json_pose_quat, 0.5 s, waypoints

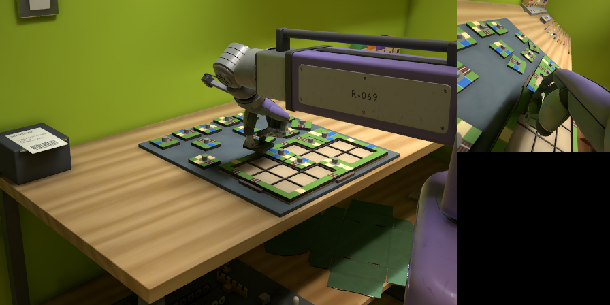R 482 -389 45, 1 0 -100, -40 -92 0, 0, tips 18 35 103, 19 58 103, 6 33 79, -8 30 71, -18 31 64. Camera 172 699 517, 30 -87 -40, -94 -35 4
{"arm": {"position": [0.482, -0.389, 0.045], "rotation": [0.000, -0.979, 0.204, -0.007], "gripper": 0.000, "thumb": [0.018, 0.035, 0.103], "index": [0.019, 0.058, 0.103], "middle": [0.006, 0.033, 0.079], "ring": [-0.008, 0.030, 0.071], "little": [-0.018, 0.031, 0.064]}}

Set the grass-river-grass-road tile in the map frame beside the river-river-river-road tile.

{"arm": {"position": [0.463, -0.371, 0.031], "rotation": [0.001, -0.946, 0.324, 0.001], "index": [0.020, 0.055, 0.102], "ring": [-0.009, 0.030, 0.071], "little": [-0.017, 0.031, 0.064]}}
